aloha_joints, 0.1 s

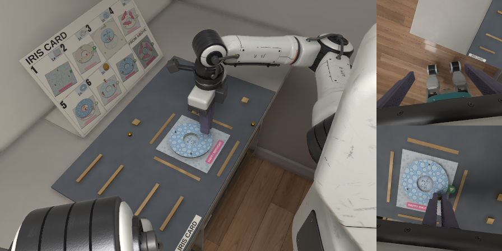R joints -55 69 66 125 -95 104 41, 263 -475 40, 0 0 -100, -41 -91 0, 9. L joints 129 16 -91 93 -52 97 -101, 357 18 270, 0 0 -100, 0 -100 0, 128. Torso joints 292. Base. Camera 292 77 718, 2 -63 -77, -100 -1 -2
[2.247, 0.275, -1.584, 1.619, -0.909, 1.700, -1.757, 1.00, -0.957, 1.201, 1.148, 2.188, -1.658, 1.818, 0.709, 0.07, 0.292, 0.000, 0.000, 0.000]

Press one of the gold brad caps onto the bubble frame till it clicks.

[2.247, 0.275, -1.584, 1.619, -0.909, 1.701, -1.757, 1.00, -0.960, 1.198, 1.137, 2.188, -1.666, 1.807, 0.708, 0.00, 0.292, 0.000, 0.000, 0.000]
